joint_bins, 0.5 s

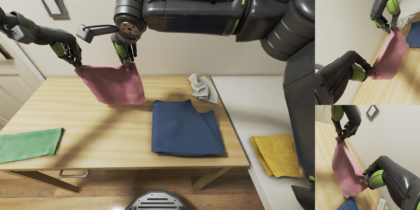R joints 117 5 -98 85 77 -61 56, 528 120 1093, 17 1 -99, 85 50 15, 0, tips 17 33 124, 22 48 125, 3 47 125, -13 47 122, -27 49 109. L joints 101 67 -79 98 95 -65 -4, 530 299 1092, 17 0 -99, -80 58 -14, 0, tips 14 -38 125, 22 -51 126, 6 -52 127, -12 -47 122, -28 -49 109. Torso joints 379. Base. Head 0 49. Camera 101 3 1345, 66 0 -75, 0 -100 0

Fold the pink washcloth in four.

127 124 129 123 129 129 125 0 128 128 128 128 128 128 128 128 128 128 128 128 128 128 128 128 128 128 128 128 128 128 0 128 128 128 128 128 128 128 128 128 128 128 128 128 128 128 128 128 128 128 128 128
